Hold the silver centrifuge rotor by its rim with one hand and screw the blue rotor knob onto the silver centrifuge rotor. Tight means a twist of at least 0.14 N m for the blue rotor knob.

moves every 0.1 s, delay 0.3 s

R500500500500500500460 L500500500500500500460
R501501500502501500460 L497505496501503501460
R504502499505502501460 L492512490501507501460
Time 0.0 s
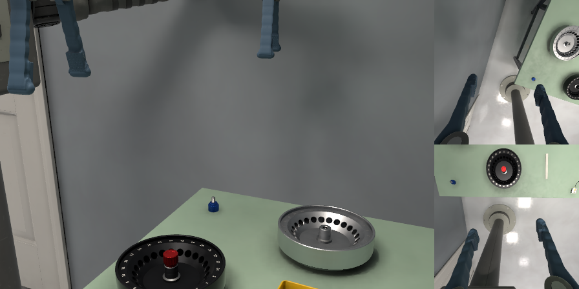C518 R444525396500600500476500403124e397474329 L530525487500600500476500403124e481482550

R508505498509503501500 L485524481502512503500
R511507497512504502460 L478534473503517503460
R513508497514504502460 L473542467504520504460
R514508497515505502467 L471545464504521505460
R515509497515505502500 L471546465503521505460
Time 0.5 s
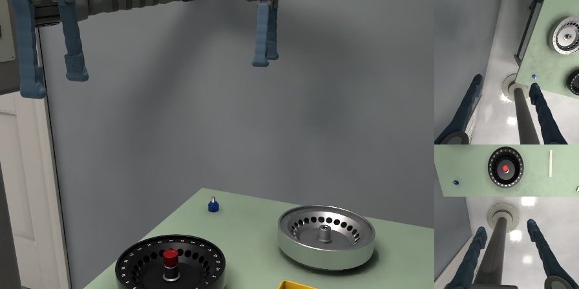C518 R446527396499600509473508404075e395478327 L526532482498600502464501407084e483486548

R515509497515505501500 L471547465503521505460
R515509497515505501500 L471547465503521504460e508530472
R515508496515505501500 L472548466503520504483e507532469
R515508496515505502500 L473549467503520505500e506534467
R515508497515505502500 L474550468504521505500e504534466
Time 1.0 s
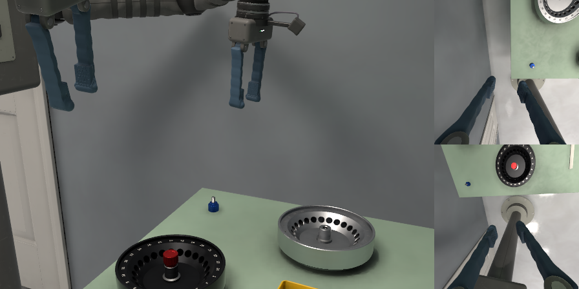C518 R452530395498595531466528410042e391488323 L513552466493599510437503423044e487496537

R514509497515505502500 L475550470504521504500
R514508497515505502500 L477551472503521504500
R512507497513505501500 L482546478503519504500
R510505498511504501500 L488537486502517504500
R506503499508503501500 L493524492502512502500
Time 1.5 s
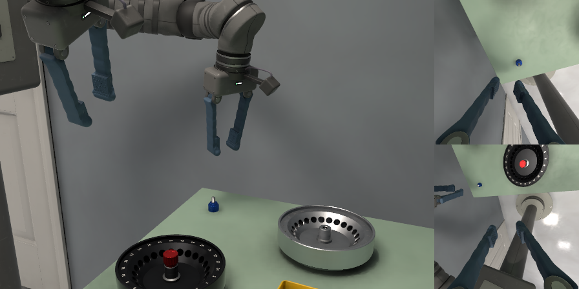C518 R459534393498586552458546422042e389498321 L502574453491598518416502446032e488510522

hold
R502501500502501500500
hold
R500500500
hold
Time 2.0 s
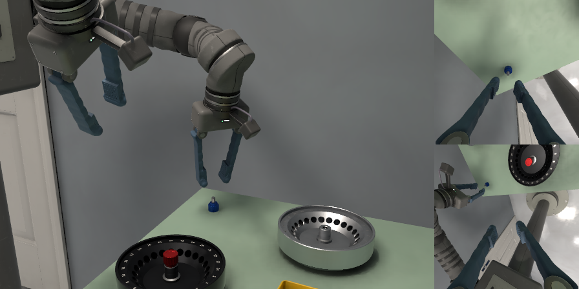C518 R461535393499579561455554429042e387503321 L499584449491597523408500461032e487517516

hold
L500502500
L500510500
L500519500
L499524500e495520500
L500524500
L500520500
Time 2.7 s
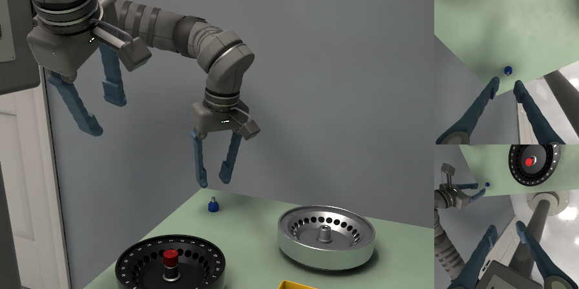C518 R461535393499579561455554429042e387503321 L499586449491597523408500461032e487519516

L500515500
L500509501
hold
hold
hold
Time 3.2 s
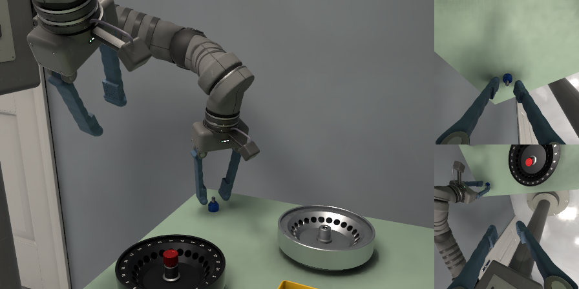C518 R461535393499579561455554429042e387503321 L499595449491597523408500461032e485525515

L500500500500500500474
hold
hold
hold
hold
hold
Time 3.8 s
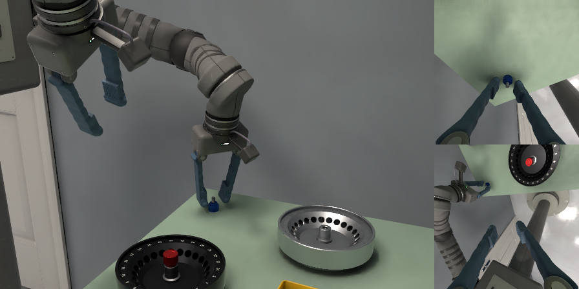C518 R461535393499579561455554429042e387503321 L499595449491597523408500461011e485526515

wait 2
R504501500505501500500 L500493498495500502500
R508503500510503501500 L500485496490499504500
R514506500515505502500 L500475493484499506500
R519509500518506503500 L500468488480499507500
R522509499520506503500 L501465483478499507500
R523510499521507503500 L501464479477499508500
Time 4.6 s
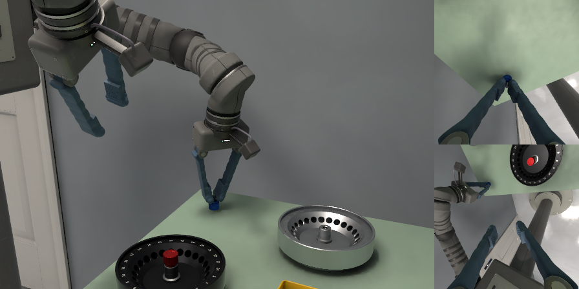C518 R463536393500575566453559434042e387506321 L499592448488598516408495460006e485525520

R523509500521507502500 L501465476477498508500
R524509500521507502500 L501465475477498508500e495508511
R524509500521507502500 L502466473478498508500
R524509500521507503500 L502467472478499508500
R524509500521508503500 L502469471477499508500
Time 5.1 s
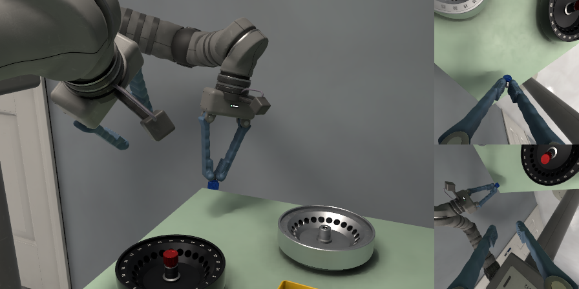C518 R472539392504552585445573459042e388518324 L499577440477596483411472464006e484526528

R524509501521508503500 L502469470477499508500
R524508502521508503500 L503469470477498508500
R524508502521507503500 L503469468477498508500
R524508503521507503500 L503470468477498508500
R524507504521507502500 L502471468477498508500
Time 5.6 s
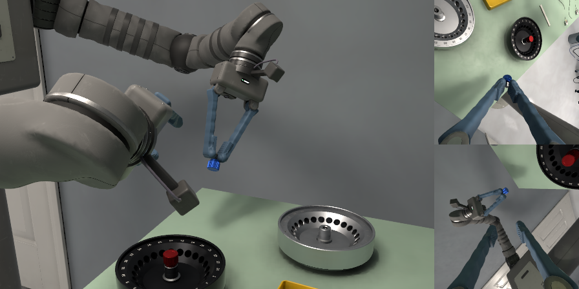C518 R483543393512523596439578489042e392531330 L500563428466582453416451475006e482530529

R524506505522508502500 L503471468477498508500
R523505507521508503500 L503473470477498507500
R521504510519507503500 L503478475480498506500
R517501514515505502500 L502484482483498506500
R513498517510504501500 L501490489489499504500
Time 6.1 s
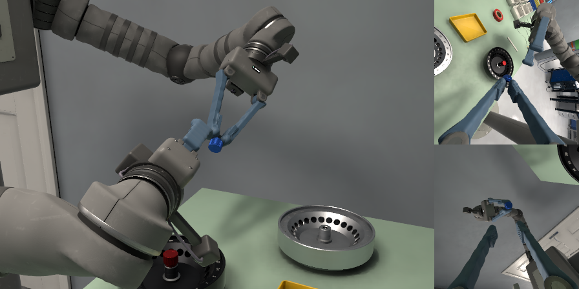C518 R493546394522492597437575520042e397543341 L501550414459557428424436493006e479538524

R509496518
R506495517
R505495515
R504497512
R502498509
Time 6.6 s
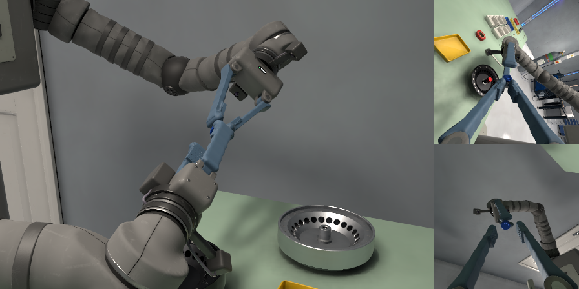C518 R500546400528476593437568536042e399549348 L501545407457540419428431504006e477542521

hold
R500500502
R500500501
hold
hold
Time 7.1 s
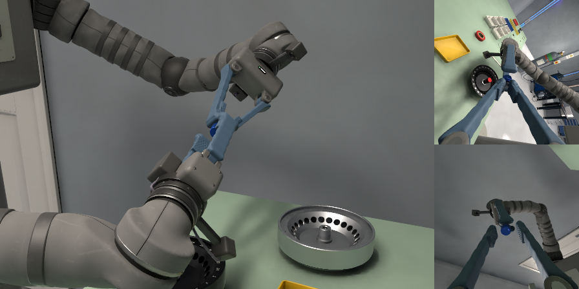C518 R501545405528476593437568537042e400549349 L501545407457539419428431504006e477542521

R500499500500500500460
R501498500500500500460
R501497500500500500460
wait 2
R500500500500500500469
hold
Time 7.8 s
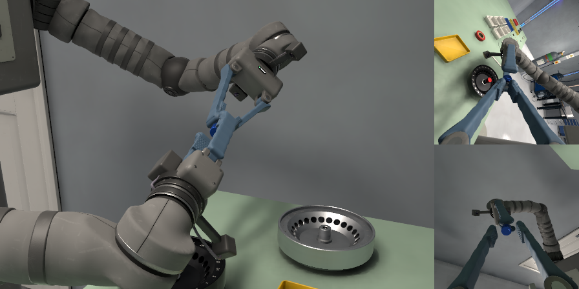C518 R501544405528476593437568537040e400549349 L501545408457540419428431504006e477542521

hold
hold
hold
L500500500500500500531
hold
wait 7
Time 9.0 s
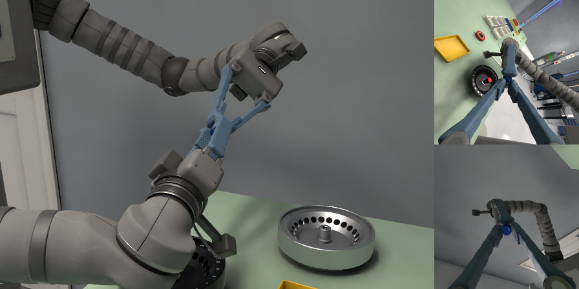C518 R501544405528476593437568537020e400549349 L501545407457539419428431504011e477542521

hold
R500501499497500501500 L500500502501500498500
R499502496493500503500 L502500506504500493500
R499504493487500505500 L504500511507500488500
R500507489482500506500 L507500516510500484500
R503509488478501507500 L510502519512501481500
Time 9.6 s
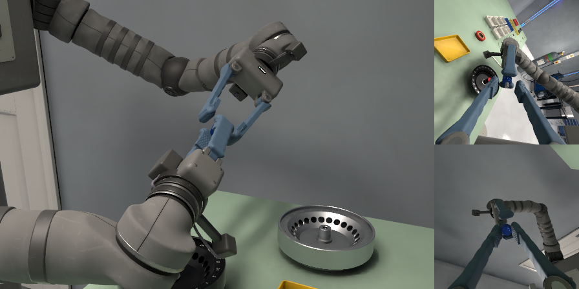C518 R501544405529478593436568536020e399548348 L501545408458541419427432504037e477542522

R506511488477501507500 L513505520513501479500
R508512491476501508500 L514509518513501479500e506485507
R511513492476501508500 L515513515513500479500e505489504
R512512495476500508500 L515516510513500479500
R513512496476500508500 L515518506513500479500
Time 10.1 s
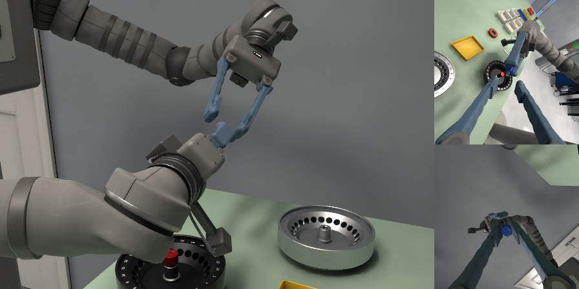C518 R502548400530507595430569517020e399537339 L505546415471562427412453495037e480535527

R513512498476501508500 L514520503513501479500
R513512499476501507500 L514520500513500479500
R513511500477501507500 L513520499513500479500
R513511500477501508500 L512521498513500479500
R513512500476501508500 L512520496513501479500
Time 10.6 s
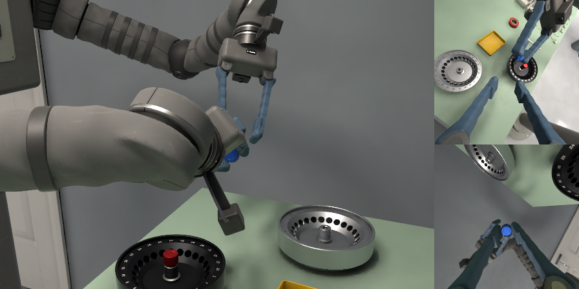C518 R507553399527543586422562494020e407523338 L512553418493580441402484490037e482532526

R512512500476501508500 L511520495513500479500
R512512501476501508500 L511520495513500479500
R512512500476501508500 L510520495513500479500
R511512501476501507500 L509520495513500479500
R511512500476500507500 L508520494513500479500
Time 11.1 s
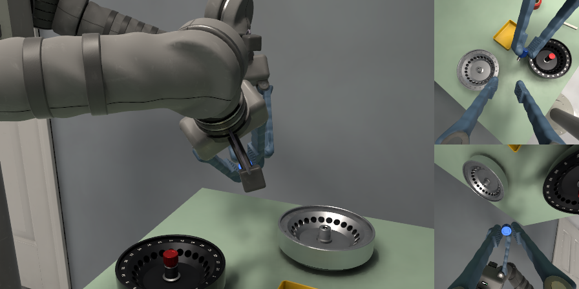C518 R513558399521573565415547476020e417510344 L517562417520588457402517491037e482532520

R510513500476500507500 L508520495513500479500
R509513500476501508500 L508520495513501479500
R507514500476501508500 L507520496513501479500
R506514499476501508500 L506519496512501479500
R504512499477501507500 L505517497511500480500
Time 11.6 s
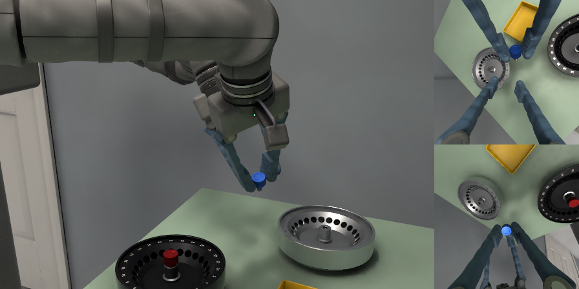C518 R517564399512592536411526463020e429499360 L521571415547584474412548498037e481535512

R502510498480500506500 L503512498510500482500
R501505498485500504500 L501508499508500487500
R500503499
R500501500
hold
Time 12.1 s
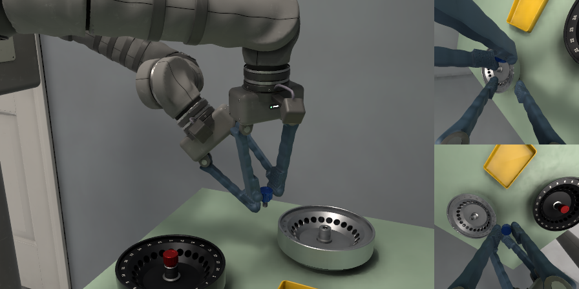C518 R519569398501600505408503460020e438495380 L523578413570571487430571509037e478539504

hold
R500500501500479500500 L505510504500506500500
R500500500500461500500 L510520507500511500500
R500500500500463500500 L514528506500510500500
L513528502
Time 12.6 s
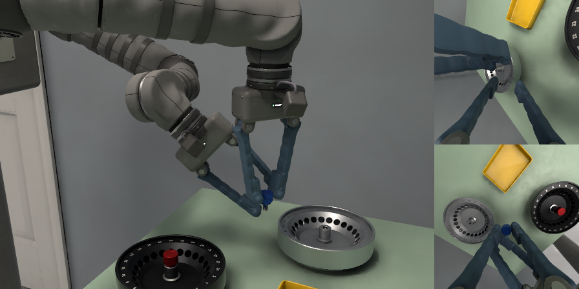C518 R519570398500600500409500459020e438495382 L523579413572568489433573511037e478540505

L510525498500503500500
R500500500 L507519499
L504511499
hold
hold
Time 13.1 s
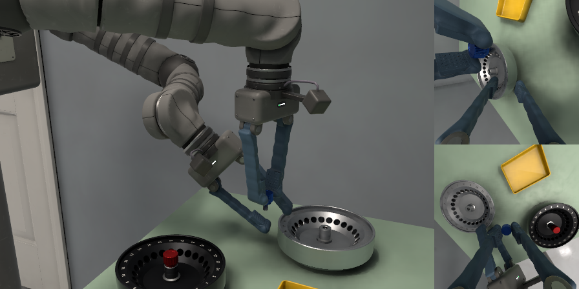C518 R519570398500600500430500429020e438495382 L528590414571568482434573518037e478541510

hold
L500500500500500500472
hold
hold
hold
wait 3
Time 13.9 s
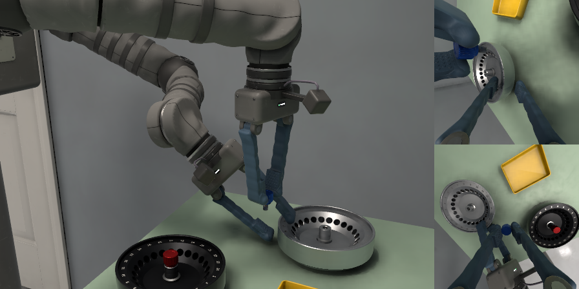C518 R519570398500600500430500429020e438495382 L529592414571568481434573518035e478541510

hold
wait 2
R500501503 L494501501
R500502506 L487500502
R500504510 L477500504
R499505513 L470500505
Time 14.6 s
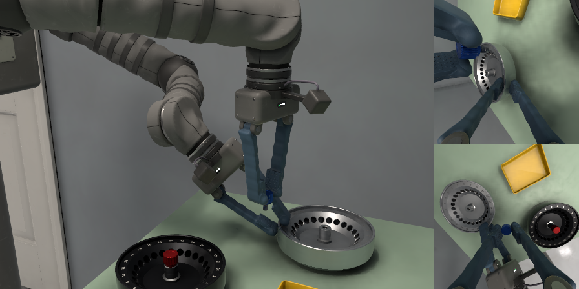C518 R519570398500600500430500429020e438495382 L529591414571568481434573518013e478541510

R499507514 L467500505
R499507515 L466500504
R499507515 L466500504
R500506516 L466500504e493511503
R499506516 L466500504e493511502
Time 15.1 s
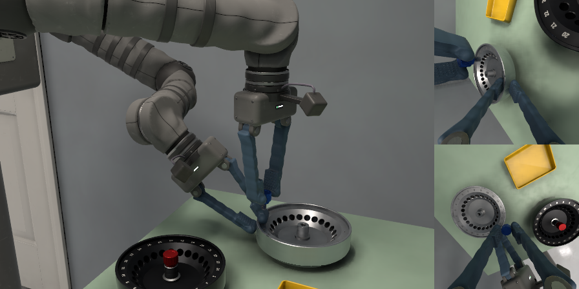C518 R519572404500600500430500429020e439496384 L517591416571568481434573518012e475545512

R499506516 L468500504e493511502
R499507514 L474500504e493510501
R500506514 L481500503
R500505512 L491502501
R500504509
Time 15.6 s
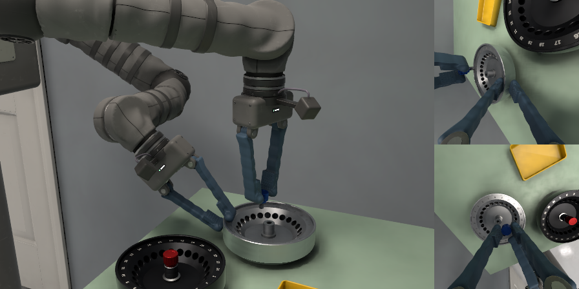C518 R519575410500600500430500429020e439498388 L503591418571568481434573518012e472550513

L499503500
R500501502
hold
hold
R500504502
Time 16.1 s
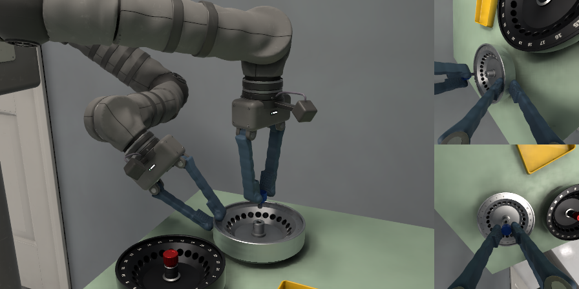C518 R519577414500600500430500429020e440499390 L501591419571568481434573518012e471551513

R500509503
R499512503
R500511502
R500511501
R500512500
R500511500
R500509500
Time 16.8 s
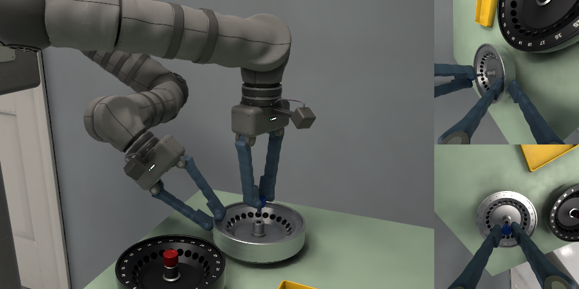C518 R519580415500600500430500429020e440501392 L501591419571568481434573518012e471551513

R500506500
R500505500
R500504500
R500503500
R500502500
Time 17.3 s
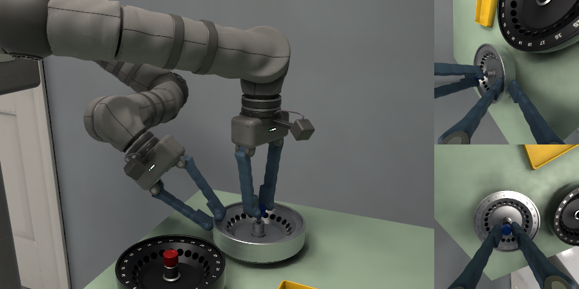C518 R519584415500600500430500429020e440504392 L501591419571568481434573518012e471551513

hold
hold
R500501500500521500500
R500501500500543500500
R500501500500559500500
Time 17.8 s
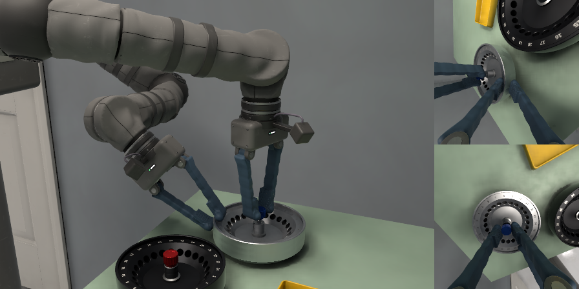C518 R519585415500600500430500429020e440504393 L501591419571568481434573518012e471551513

R500501500500564500500
R499501500500565500500
R499501500500565500500
R499501500500565500500
R499502500501565500500
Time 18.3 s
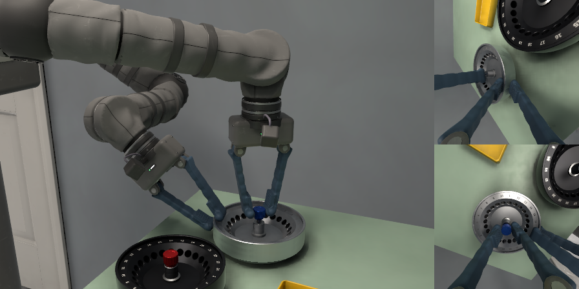C518 R519585415500600500400500499020e440505393 L501591419571568481434573518012e471551513

R499502500501565500500 L500503500
R498502500501565501500
R498502500500565501500
R498502501500565501500
R498502501500565501500
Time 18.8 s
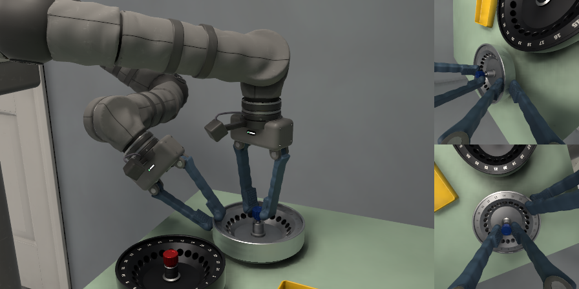C518 R519585415501600500443501582020e440505392 L501591419571568481434573518012e471551513

R498502501500566500500
R498502502500566500500
R498502502501565500500
R498502502501565501500
R498502502501565501500e499507500
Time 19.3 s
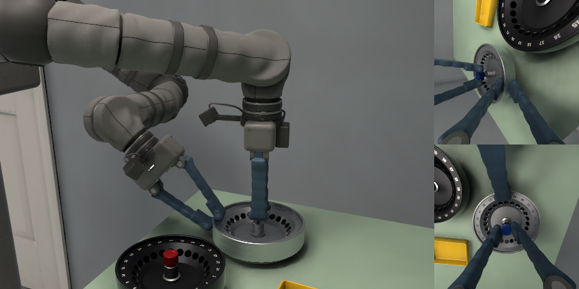C518 R519585414501600499537500593020e439506392 L501591419571568481434573518012e471551513

R498502503500565501500
R498502503500565500500
R499502503500565500500
R499502503501565500500
R499502503501565500500
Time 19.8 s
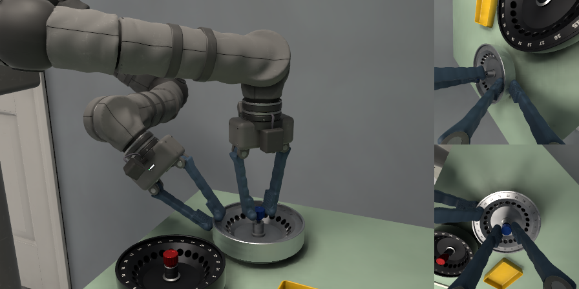C518 R519585414500600499598500521020e439508392 L501591419571568481434573518012e471551513

R500501503501565500500
R500501503500565500500
R500501503500565500500
R501501502500564500500
R501501502500561499500
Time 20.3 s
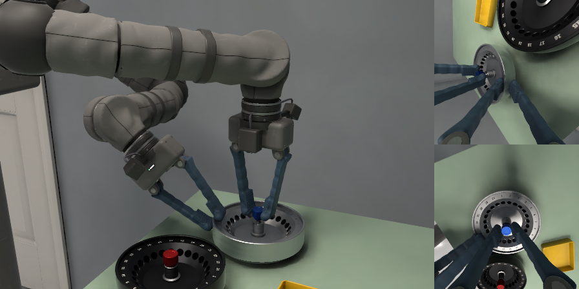C518 R519585414500600500572500430020e439509392 L501591419571568481434573518012e471551513

R501501502500543499500
hold
hold
hold
R501501501500500500500
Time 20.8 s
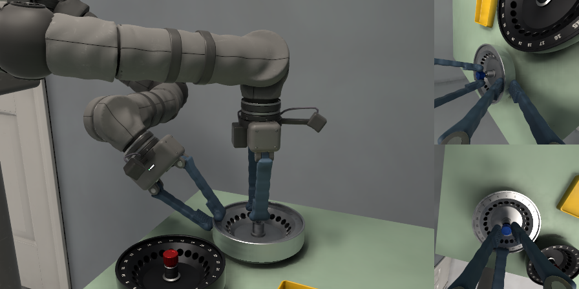C518 R518585415500600500504500400020e439510392 L501591419571568481434573518012e471551513

hold
hold
hold
R501501501500499500512
hold
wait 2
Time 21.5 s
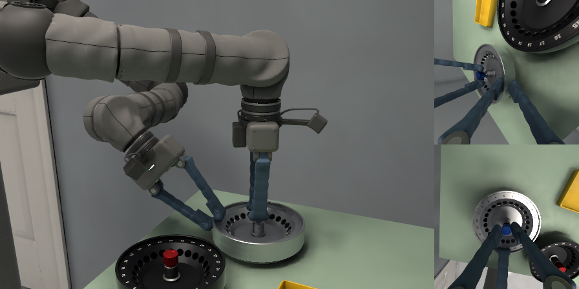C518 R518585415500600500502500400020e439510392 L501591419571568481434573518012e471551513

hold
hold
R500500500500489500500
R500500500500468500500
R500500500500449500500
R500500500500439500500
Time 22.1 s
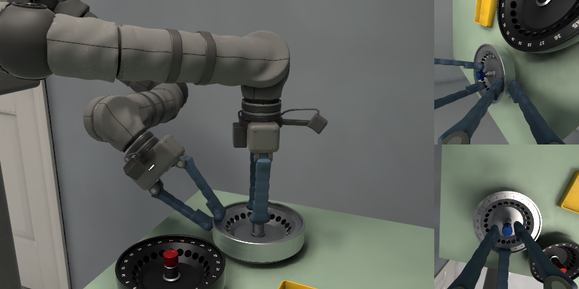C518 R519586415500600500504500400032e439510393 L501591419571568481434573518012e471551513

R501500500500436500500
R501500500500435500500
R500500500500435500500
R500500500500435500500
R500500499500435500500
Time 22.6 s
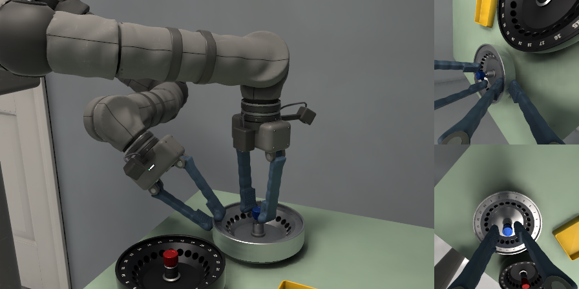C518 R519586415500600500573500431032e439509393 L501591419571568481434573518012e471551513

R500500500500435500500
R500500500500435500500
R500500500500435500500
R501500500500435500500
R501500500500435500500
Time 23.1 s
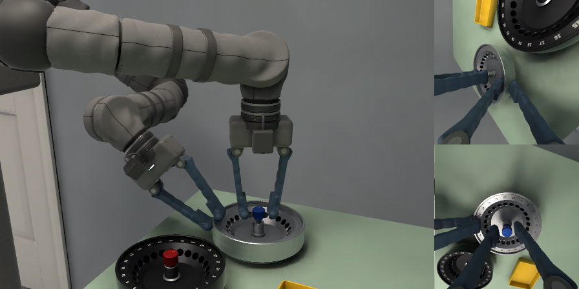C518 R519586415500600500598500522032e439507392 L501591419571568481434573518012e471551513

R500500500500435500500
R500500500500436501500
R500500500500436500500
R500500500500435500500
R500500499500435500500
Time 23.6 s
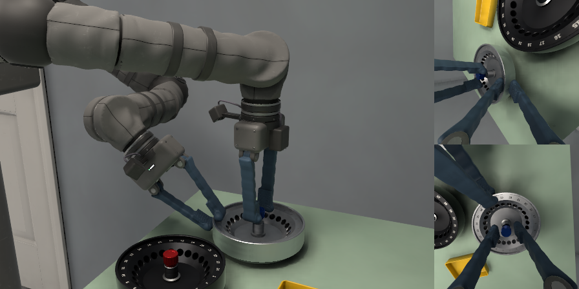C518 R519586415500600500536500593032e439506392 L501591419571568481434573518012e471551513

R500500499500435500500
R500500500500435500500
R500500500500435500500
R500500500500435500500
R500500500500435500500e500503502
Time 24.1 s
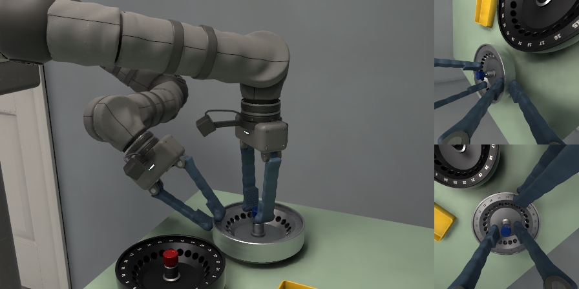C518 R519586415500600500443500582032e440505392 L501591419571568481434573518012e471551513

R500500500500435501500
R500501500500435501500
R500500500500435500500
R501500500500435500500
R500500500500436500500
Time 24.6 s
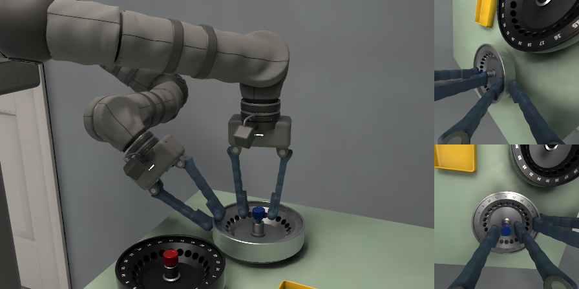C518 R519586415500600500400500499032e440505393 L501591419571568481434573518012e471551513

R500500500500436500500
R500500500500447500500
R500500500500467500500
hold
hold
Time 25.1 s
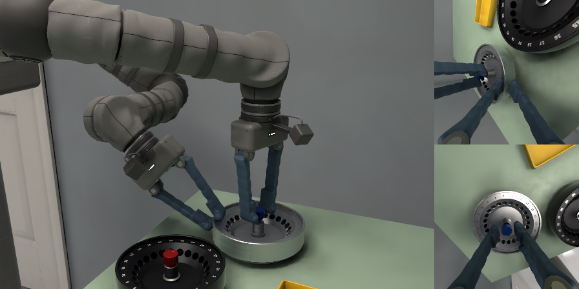C518 R519586415500600500444500417032e440504392 L501591419571568481434573518012e471551513

hold
hold
R500500500500500500468
hold
hold
hold
